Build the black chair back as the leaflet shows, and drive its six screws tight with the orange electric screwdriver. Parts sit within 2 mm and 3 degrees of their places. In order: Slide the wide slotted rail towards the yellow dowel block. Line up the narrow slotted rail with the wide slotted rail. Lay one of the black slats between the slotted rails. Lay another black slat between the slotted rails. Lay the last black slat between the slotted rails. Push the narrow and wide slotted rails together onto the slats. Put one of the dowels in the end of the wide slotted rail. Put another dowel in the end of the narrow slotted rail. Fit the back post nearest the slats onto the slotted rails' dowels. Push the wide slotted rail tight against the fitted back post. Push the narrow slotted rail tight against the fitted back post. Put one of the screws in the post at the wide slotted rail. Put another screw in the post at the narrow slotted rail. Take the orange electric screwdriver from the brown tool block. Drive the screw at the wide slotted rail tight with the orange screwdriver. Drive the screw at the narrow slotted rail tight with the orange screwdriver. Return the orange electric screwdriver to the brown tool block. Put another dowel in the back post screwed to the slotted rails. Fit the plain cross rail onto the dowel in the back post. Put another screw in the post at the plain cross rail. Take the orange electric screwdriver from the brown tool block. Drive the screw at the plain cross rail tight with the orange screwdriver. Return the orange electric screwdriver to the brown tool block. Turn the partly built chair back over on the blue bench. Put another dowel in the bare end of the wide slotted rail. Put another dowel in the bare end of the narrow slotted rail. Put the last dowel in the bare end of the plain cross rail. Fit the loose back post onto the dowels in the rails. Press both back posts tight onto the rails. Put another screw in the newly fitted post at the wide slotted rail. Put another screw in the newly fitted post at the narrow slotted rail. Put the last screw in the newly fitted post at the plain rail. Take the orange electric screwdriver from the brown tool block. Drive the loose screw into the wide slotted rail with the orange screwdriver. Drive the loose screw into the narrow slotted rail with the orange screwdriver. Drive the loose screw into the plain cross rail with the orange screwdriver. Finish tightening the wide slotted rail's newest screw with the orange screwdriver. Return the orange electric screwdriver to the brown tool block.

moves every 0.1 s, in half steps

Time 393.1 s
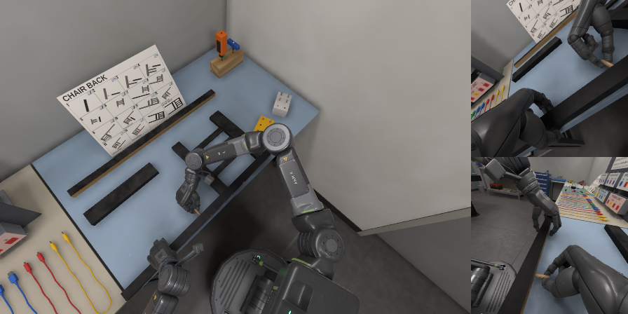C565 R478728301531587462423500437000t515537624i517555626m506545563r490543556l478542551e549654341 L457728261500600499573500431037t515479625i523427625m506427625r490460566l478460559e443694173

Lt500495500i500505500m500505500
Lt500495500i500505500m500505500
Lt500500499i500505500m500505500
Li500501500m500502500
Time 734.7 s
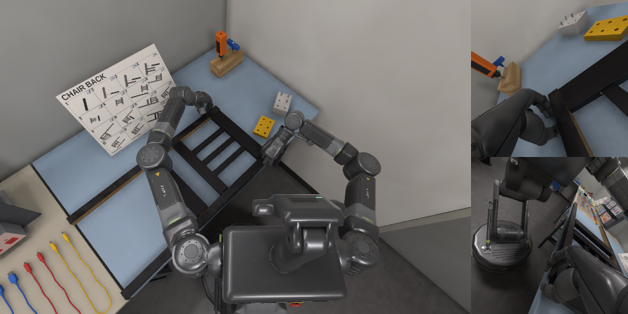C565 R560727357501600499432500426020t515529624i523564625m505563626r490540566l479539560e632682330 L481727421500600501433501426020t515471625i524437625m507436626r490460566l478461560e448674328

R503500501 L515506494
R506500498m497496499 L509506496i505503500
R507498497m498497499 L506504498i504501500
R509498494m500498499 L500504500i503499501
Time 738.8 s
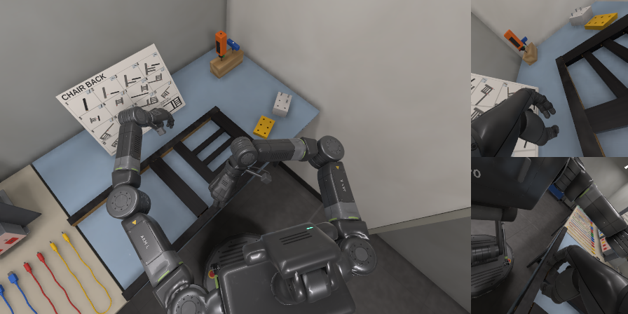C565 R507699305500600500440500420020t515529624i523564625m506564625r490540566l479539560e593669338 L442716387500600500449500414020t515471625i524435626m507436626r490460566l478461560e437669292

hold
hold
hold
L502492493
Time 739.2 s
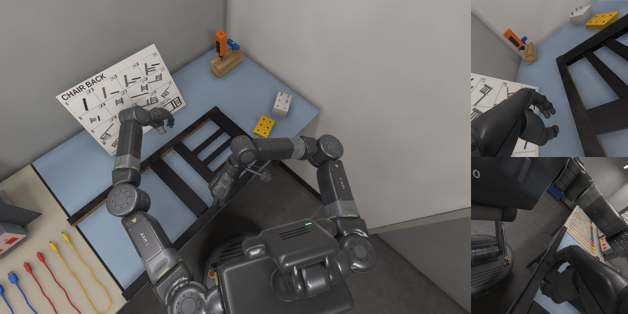C565 R507699306501600500440500420020t515529624i523564625m506564625r490540566l479539560e593668339 L442716388500600500449500414020t515471625i524435626m507436626r490460566l478461560e436669292

hold
hold
hold
R491506482500502500500 L485498478500502500500
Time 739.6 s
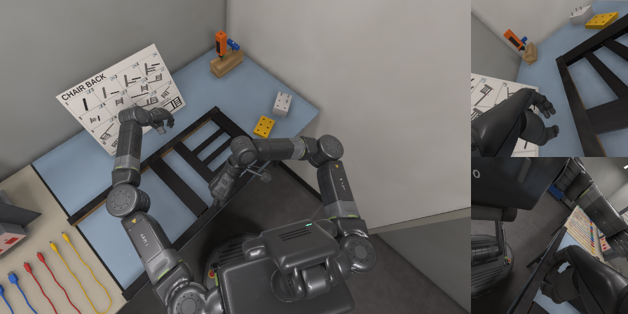C565 R507699306500600500440500420020t515529624i523564625m506564625r490540566l479539560e593668339 L442716388500600500449500414020t515471625i524435626m507436626r490460566l478461560e436669292

R476514462 L466496453500506500500
R459524441500504500500 L444496430500508500500
R449530432500506500500 L436498420500510500500
R447532426500508500500 L432500415500510500500
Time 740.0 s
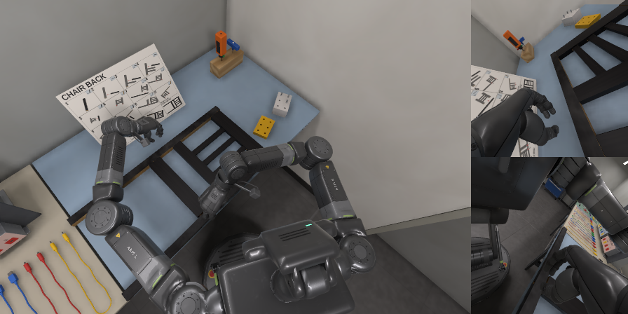C565 R499704295501600500438500422020t515529624i523564625m506564625r490540566l479539560e584670338 L431716376500600500445500417020t515471625i524435626m507436626r490460566l478461560e425670280

R446532424501508502500e437504486 L432498415500510500500e451502431
R447532426501508502500e435504483 L432496415500510500500e456498433
R449532426499506503500e432500480 L431498413499512498500
R450532427499506503500e433494477 L434500414499512498500
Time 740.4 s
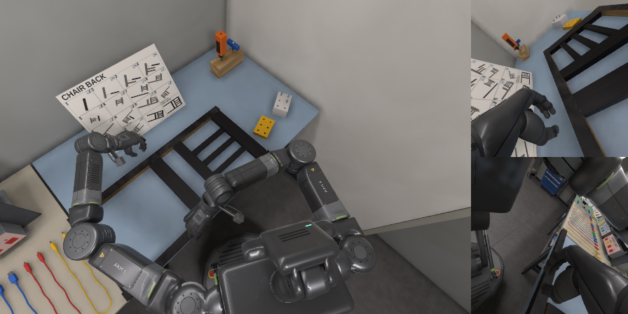C565 R486712278501600500433500425020t515529624i523564625m506564625r490540566l479539560e570671334 L414717356500600500437500422020t515471625i524435626m507436626r490460566l478461560e415671265

R453528435501506502500 L432498415498510501500
R465520449501506502500 L435496418498510501500
R478514466 L439498421498510501500
R491506484 L452498439500508500500
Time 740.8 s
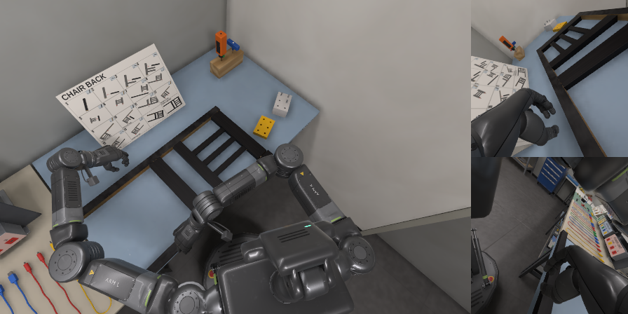C565 R478716269500600500431500428020t515529624i523564625m506564625r490540566l479539560e559670330 L400717339500600500432500427020t515471625i524435626m507436626r490460566l478461560e410671253

R500500494 L469498459500506500500
L485498478
hold
hold
hold
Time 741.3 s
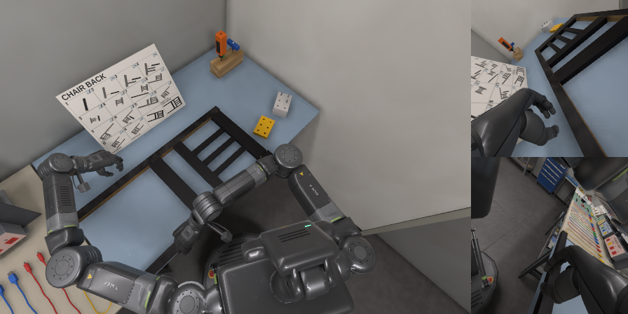C565 R478716269500600500431500428020t515529624i523564625m506564625r490540566l479539560e559671330 L397717336500600500430500428020t515471625i524435626m507436626r490460566l478461560e409671250

hold
R502520499 L501516497
R500542500 L502536499
R500548500 L502544499
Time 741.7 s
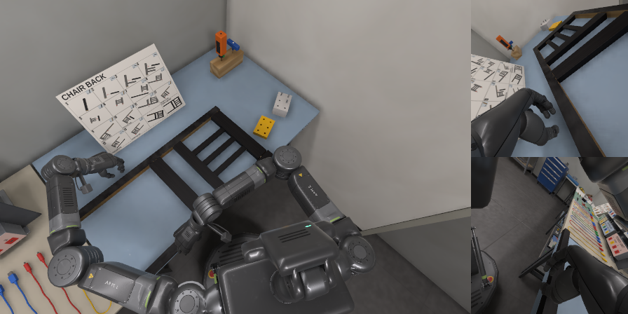C565 R478722269500600500431500428020t515529624i523564625m506564625r490540566l479539560e559673330 L396722336500600500430500428020t515471625i524435626m507436626r490460566l478461560e409673251

R500540500e500534494 L504536499
R497526503500502500500e500534494 L506526498500500500500
R495514509e497530493 L510516498500502500500
R491504510 L512508497
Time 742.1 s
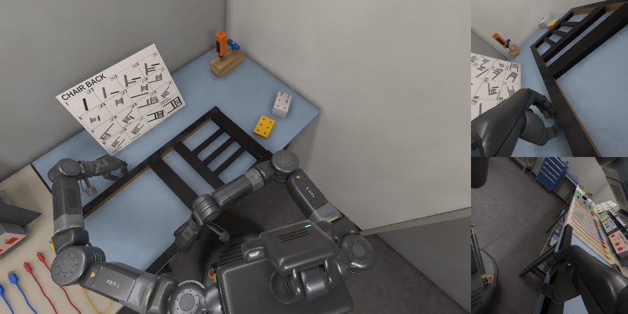C565 R477727270500600500431500428020t515529624i523564625m506564625r490540566l479539560e559680329 L397727335500600500430500429020t515471625i524435626m507436626r490460566l478461560e410675251

R491500510500502500500 L511502496500502500500
R489498511 L510500494
R488498513m499501500 L512500491
R487498516 L513500490
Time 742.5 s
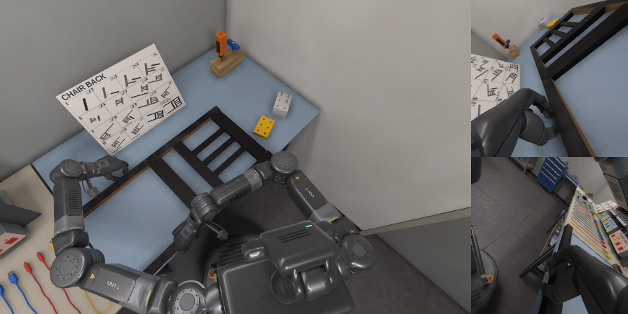C565 R476728271501600499431500428020t515529624i523564625m508564625r490540566l479539560e558681328 L398727335500600501430501428020t515471625i522436626m507436626r490460566l478461560e409675250

R487498516 L515500488i502499500
R485498517m498500500 L517500484
R482498520m497500500 L519502484i504499500
R481498523 L521504483e497494486
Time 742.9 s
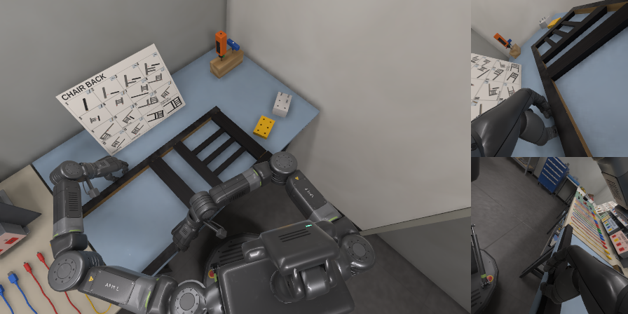C565 R475728271501600498432500427020t515529624i523564625m509565625r490540566l479539560e558681328 L399727335500600501432501427020t515471625i521436625m507436626r490460566l478461560e409675248

R480498525m496499500 L525504481
R479498528m495498500 L526504479i506499500
R478498530m494496499 L528504478
Rt499500500m494495499 L529504480
